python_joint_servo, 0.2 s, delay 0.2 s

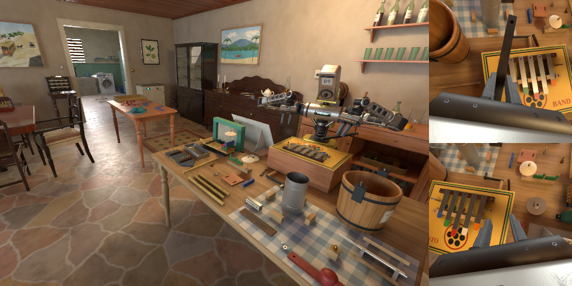R joints 101 58 -70 127 -96 92 58, 423 -184 320, 54 11 -84, 21 -98 0, 37. L joints 100 48 -71 99 -90 87 21, 516 177 342, 43 -25 -87, -52 -86 -1, 20. Torso joints 383. Base. Camera 1853 239 729, -74 -55 -39, -60 80 2
right.servo_j([1.756, 1.004, -1.229, 2.224, -1.683, 1.599, 1.004])
right.gripper.move(0.037)
left.servo_j([1.741, 0.830, -1.237, 1.720, -1.578, 1.524, 0.367])
left.gripper.move(0.020)
torso.move(0.383)
base.move(0.000, 0.000, 0.000)

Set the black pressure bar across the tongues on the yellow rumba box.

right.servo_j([1.756, 1.006, -1.228, 2.225, -1.683, 1.599, 1.004])
left.servo_j([1.711, 0.740, -1.198, 1.636, -1.478, 1.506, 0.091])
left.gripper.move(0.000)
